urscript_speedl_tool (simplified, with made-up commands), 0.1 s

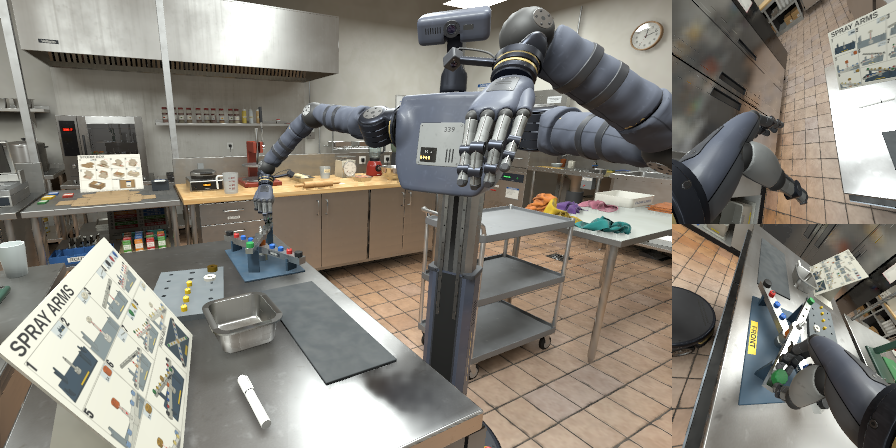R -270 363 1436, 1 100 0, 4 0 -100, 17, tips 14 31 124, 24 63 124, 6 62 124, -10 40 61, -21 39 55. L 205 64 518, 0 100 0, 60 0 80, 96, tips 15 12 123, 21 -106 124, 4 -106 125, -13 -107 122, -28 -104 102. Base. Camera 1392, 0 26 97, 100 -1 0

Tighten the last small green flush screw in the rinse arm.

right: speedl(in_tool([-0.005, 0.000, 0.000, 0.00, 0.01, 1.97]), a=5)
right: rq_move(250)
right: set_thumb([0.000, 0.000, 0.000])
right: set_index([0.000, 0.000, 0.000])
right: set_middle([0.007, 0.011, -0.001])
right: set_ring([0.000, 0.000, 0.000])
right: set_little([-0.006, -0.004, -0.015])
left: speedl(in_tool([0.000, 0.000, 0.000, 0.00, 0.00, 0.00]), a=5)
left: rq_move(0)
left: set_thumb([0.000, 0.000, 0.000])
left: set_index([0.000, 0.000, 0.000])
left: set_middle([0.000, 0.000, 0.000])
left: set_ring([0.000, 0.000, 0.000])
left: set_little([0.000, 0.000, 0.000])
set_base([0.000, 0.000, 0.00])
